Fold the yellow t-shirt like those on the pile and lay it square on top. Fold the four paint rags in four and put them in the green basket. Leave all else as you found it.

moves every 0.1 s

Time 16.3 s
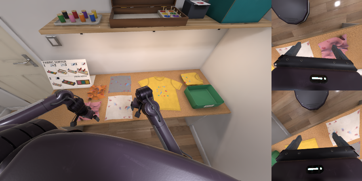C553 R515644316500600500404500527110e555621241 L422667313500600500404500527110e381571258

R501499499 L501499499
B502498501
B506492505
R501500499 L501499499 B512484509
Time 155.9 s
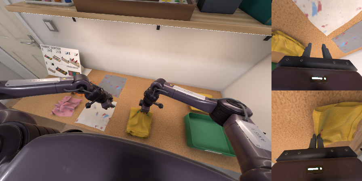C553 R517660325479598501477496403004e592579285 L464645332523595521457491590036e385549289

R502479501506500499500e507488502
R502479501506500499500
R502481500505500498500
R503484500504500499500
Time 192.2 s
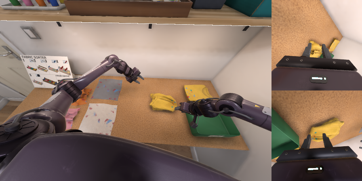C553 R579643318484592536407474525040e636549242 L518638381564576513569436534036e426585313

B491561435
B491563433
B491565432
B491564433
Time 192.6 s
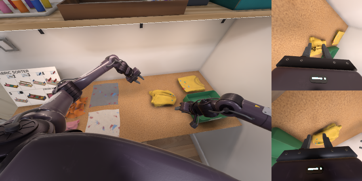C553 R579643318484592536407474525040e637549243 L518638381564576513569436534036e427585313

B492562435
B492559438
B492554443
B492548449
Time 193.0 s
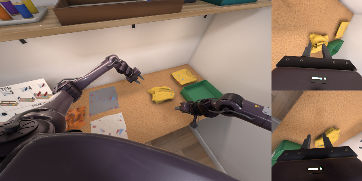C553 R579643318484592536407474525040e634549239 L519639381564575513569436534036e426585315

B493541457
B495533465
B496524474
B497514484
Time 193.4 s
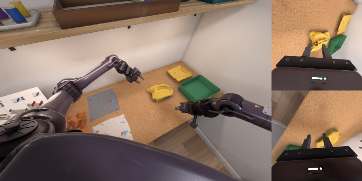C553 R580643318485592536407474525040e635549239 L519638381564575513569436534036e427585315

B499505494
hold
hold
hold
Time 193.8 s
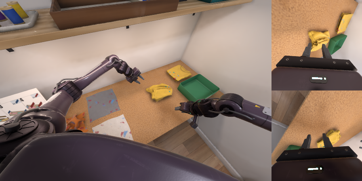C553 R579643318484592536407474525040e633549239 L518639381564576513569436534036e425585315

hold
hold
R497499500500499499500 L500500499
R495500501501498498500 L502501499
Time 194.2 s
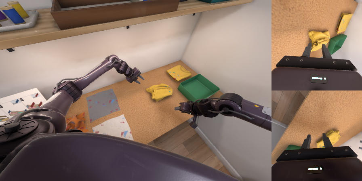C553 R579643318485592536406475524040e634549239 L519639381564576513569436534036e426585315

R491500502502496497500 L504503500
R486500503502493496500 L505504500500501500503
R481499506503491494500 L507506500
R477500507503489492500 L509507501500500500504
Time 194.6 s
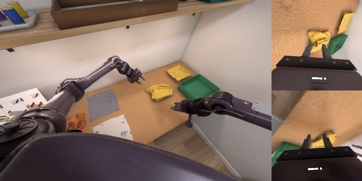C553 R572643320487592538402482512040e632549245 L521641381564576512569436534036e428585316

R475501509504487491500 L509508501500501500500
R475502510505486490503e486499534 L509509501
R475502510505486490500e484499534 L509509500
R477502511504486490500e483500533 L507508500501501499504
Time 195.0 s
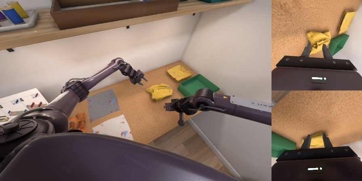C553 R561644325493590542401497490042e626549259 L526646382565576511569436533044e433586316

R480502512504486490500e481499530 L504508499
R482502513504488489500 L502508499
R484503514503492487500 L502508499
R485504514503496484500 L502507499
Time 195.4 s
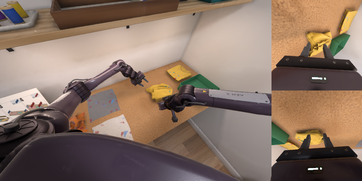C553 R554646332503589546404516475043e617549274 L527649382565575511569435532044e435587316

R485504514503497483500 L500507499
R485504515503497482500 L500506499
R486506514503498482500 L500506499
R487506514503498482500 L501506499
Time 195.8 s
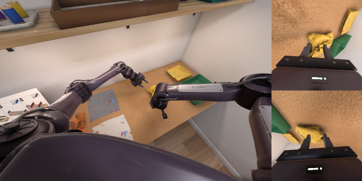C553 R547649338525583550414542472043e596552290 L528653382565575511569435532044e437588316

R488507514503498483500 L501505498
R489507514503497483500e449511516 L501504498
R490507513503497484500e452511511 L501504498
R491506512503498485500 L501504498
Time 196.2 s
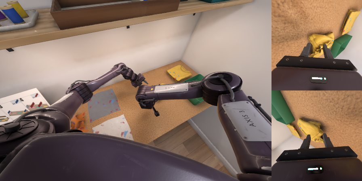C553 R543652345542572554428563471043e574557297 L528655382565575511569435532044e438589316

R494506509502499488500 L500504498
R496504507502499491500 L500502499
R498502505502499494500 L501501499
R499501502501499496500
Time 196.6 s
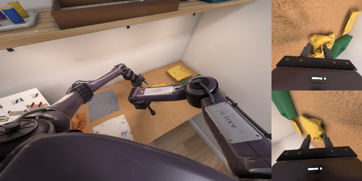C553 R541654349550565557438573472043e562562298 L528657382565575511569435532044e439589316

hold
hold
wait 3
R501499499 L501498498
R502499499 L502498498
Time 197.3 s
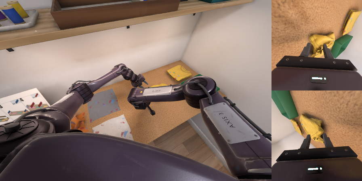C553 R541654349551565557438573472043e561563298 L528656382565575511569435532044e438589316

hold
hold
hold
R499501499 L500502498
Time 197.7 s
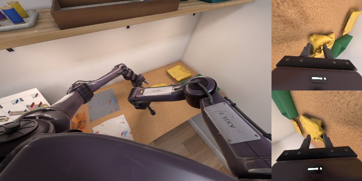C553 R541654349551565557438573472043e561563298 L528656382565575511569435532044e439589316

R498504499 L499505497
R497508500 L498511496
R496511502 L498515496
R496512503 L499517496
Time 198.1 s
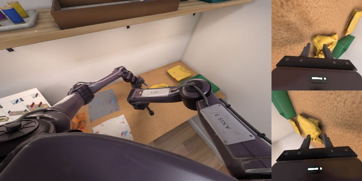C553 R539658350551565557438573472043e559565297 L528662381565575511569435532044e439590315

R497512503 L500516497
R499512502e499511497 L501514497
R500509502e503511497 L502511498
R503507502e504510497 L505509500
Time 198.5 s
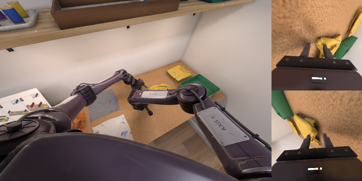C553 R539663352551565557438573472043e558570296 L528669381565575511569435532044e442592314

R506506503e506507498 L508507501
R507505504e507506498 L509504502
R507503504e507504499 L511504503
R508502504e508503499 L513504503
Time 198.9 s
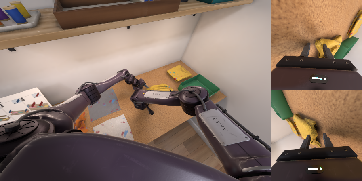C553 R542665355551564557438574472043e561573296 L531670383564576511570436532044e448591317

R509501505e509503499 L514504503500501499497
R509500505e509502499 L515504503500501499500
R509500504e508500500 L515504503501500499497
R508500504e506500500 L515504502
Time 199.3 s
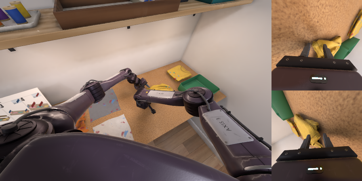C553 R545666356551565557438573472043e565573296 L535670384564577511571437532041e454589318

R507499503e504499500 L513504501
R505499501 L508503500
R503500501 L508503500
hold
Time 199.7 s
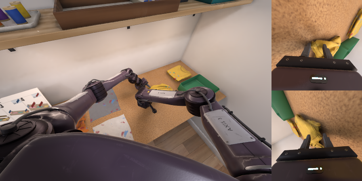C553 R547666357551565557438574472043e567573296 L536670385563577510571437532041e457588319

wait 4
R502500501
hold
hold
hold
L507502500
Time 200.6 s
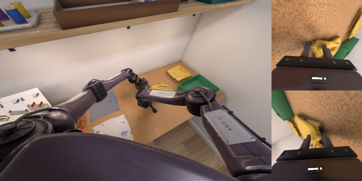C553 R547666358551565557438574472043e567573296 L536670385563577510571437532041e457588319

R502501500 L508501501
R504501500 L508500501
R504500500500500500497 L507499501501500498497
R503499500 L506499500
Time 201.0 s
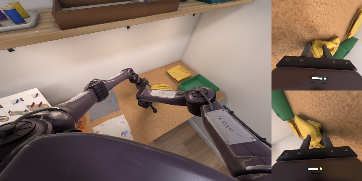C553 R547666358551565557438573472043e567573295 L538670385564576510570436532041e458588318

R503499500 L503499500500500499493
R502500500500500500493 L503499500
R502500499500500500490 L502498499501500500494
L500498498
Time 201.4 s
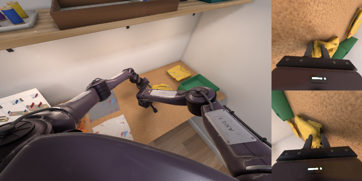C553 R548666358551565557438573471030e567573295 L539671385565575510569436532028e461587318

R501499498500500500493 L500498498500500500494
L500499498
R501500499500500500493 L500500497500500500493
L499500497
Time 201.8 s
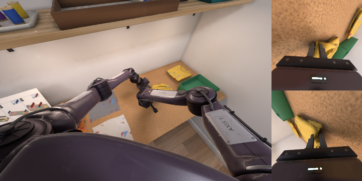C553 R548666358551565557438573471016e567573295 L539671386565575510570436532015e463586318

R500500498500500500494 L499500496501500500495
L499500496
R500499499501500500496 L499501497500500500496
R500499499 L500500497
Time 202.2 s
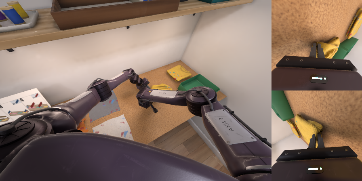C553 R548667358551564557439574472006e567573295 L539672386565575511570435532003e463586318

L500499496
hold
hold
hold
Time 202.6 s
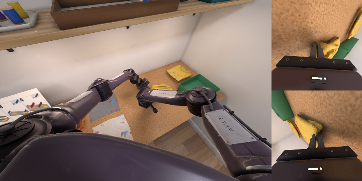C553 R548667358551564557439574472006e567573295 L539672386565575511570435532003e463586318

L499499497500500500495
hold
hold
hold
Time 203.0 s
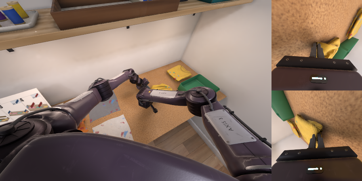C553 R548667358551564557438574472006e567573295 L539673386565575510570435532003e464586318

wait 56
R500499498
hold
R500499498
hold
hold
hold
R501497498 L500497496
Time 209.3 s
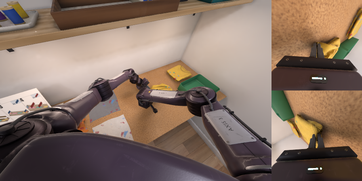C553 R548667357551564557438574472006e567573295 L539673386565575510570435532002e464586318

R501496497 L500495496
R501493497 L499492497
R502491496 L498489497
R503488495 L497486497
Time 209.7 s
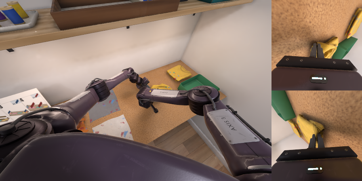C553 R549664356551564557439574472006e568572295 L539669386565575510570436532002e460587318

R504485494 L496484497
R506484493 L496482497
R506484492499499501500 L496481498500499500500
R507483492498497501500e516484502 L496480499499497499500
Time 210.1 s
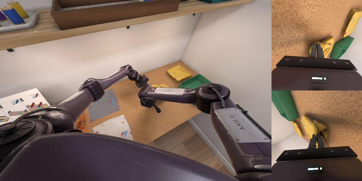C553 R551657354549565557438573470006e574568295 L537662386565575511569435533002e452587318

R508483492498496502500 L495480499499496499500
R508484492498495502500 L495480499499495499500
R509484492498495502500 L495481499499495499500
R509485492498495502500 L494481500498496499500
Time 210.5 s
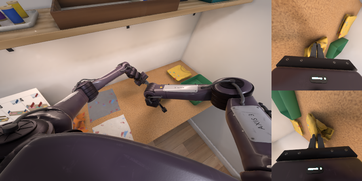C553 R554650351543569559439570463006e583561295 L534653386565575515566435539002e445588317

R510485492498495502500 L493481501498496499500
R510485492498495502500 L493481501499495499500
R510486492498495501500 L492482500499495499500
R510488493498496501500 L492483500499496499500
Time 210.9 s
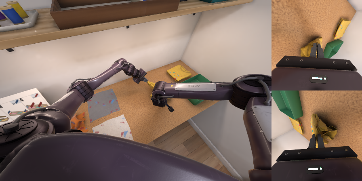C553 R559644348536571560440567456006e594554291 L531645387565574518562435545002e439587317

R510489493498496502500 L493485500499496500500
R509491494498496501500 L494488501499497500500
R507493495498497501500 L496490501499498499500
R504495497 L497493500500498499500
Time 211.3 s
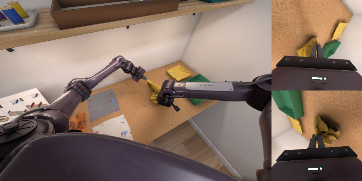C553 R562641346532574559441565452006e601549287 L529641388565574519560435548002e436586317

R503497498 L497496499500498500500
L498498499
R501499498
hold
